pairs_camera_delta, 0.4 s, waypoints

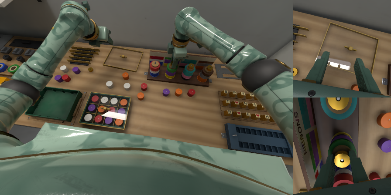R 137 -174 591, -1 44 90, 4 90 -44, 26. L -199 -270 559, 9 -16 98, 99 13 -7, 47. Base. Camera 568, 0 -43 -90

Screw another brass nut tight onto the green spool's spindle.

R: position x=+0 y=-1 z=+0 rotation rx=-0.5 ry=+23.7 rz=+48.7 grip=-10 | L: position x=+0 y=+0 z=+0 | base forward=+0 left=+0 turn_left=+0.0
